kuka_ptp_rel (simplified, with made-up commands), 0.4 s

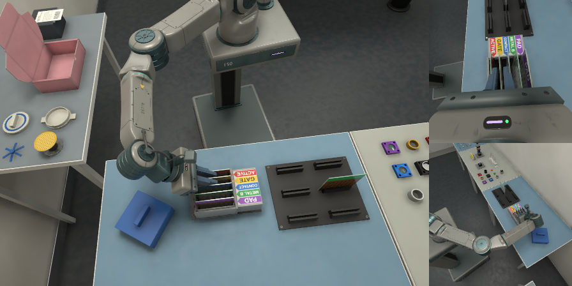R joints 63 89 91 59 134 -89 -87, 629 -235 106, 9 68 -72, 99 -13 0, 13. Torso joints 551. Camera 889 -252 777, -48 7 -88, 23 97 -5

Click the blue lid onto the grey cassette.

PTP_REL {A1 6.37, A2 -2.64, A3 0.57, A4 6.75, A5 0.51, A6 11.39, A7 14.82}
